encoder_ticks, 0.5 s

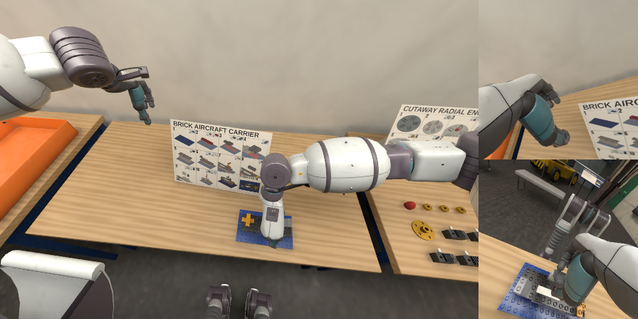R joints 88 39 -108 127 -85 77 93, 307 -90 103, 6 -8 -99, -99 10 -7, 2, tips 24 41 134, 27 71 136, 9 56 78. L joints 121 79 -108 129 54 -75 76, 588 386 350, 0 0 -100, -93 -36 0, 69, tips 21 -13 153, 30 -103 155, 6 -102 154. Torso joints 529. Base. Camera 149 9 735, 58 7 -81, 12 -99 0
3047,2493,822,3493,1082,2926,3103,2,24,41,134,27,71,136,9,56,78,3424,2948,818,3514,2668,1195,2916,69,21,-13,153,30,-103,155,6,-102,154,529,0,0,2048

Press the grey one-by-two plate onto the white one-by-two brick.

3041,2493,817,3489,1068,2921,3102,0,25,49,130,28,64,132,9,56,79,3424,2948,817,3514,2668,1195,2916,68,21,-14,153,30,-103,155,6,-102,154,529,0,0,2048
